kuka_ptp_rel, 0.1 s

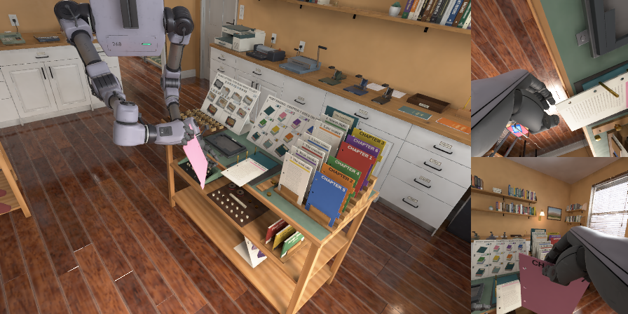R joints 48 -17 52 65 -88 -45, 565 136 355, -41 63 -66, 36 78 52, 0, tips 15 41 123, 21 52 125, 5 50 125, -12 43 56, -28 41 50. L joints -23 -8 89 -43 -38 -122, 345 322 56, 80 55 -25, 19 16 97, 18, tips 15 -30 124, 22 -64 125, 5 -63 125, -11 -40 66, -27 -38 59. Torso joints 628. Base. Camera 1421 -39 867, -76 33 -56, 34 94 8

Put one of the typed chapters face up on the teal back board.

R: PTP_REL {A1 -0.06, A2 0.04, A3 0.12, A4 -0.01, A5 -0.07, A6 0.05}
L: PTP_REL {A1 0.56, A2 0.72, A3 -2.84, A4 -1.80, A5 1.80, A6 2.73}
L: GRIP(18.4)
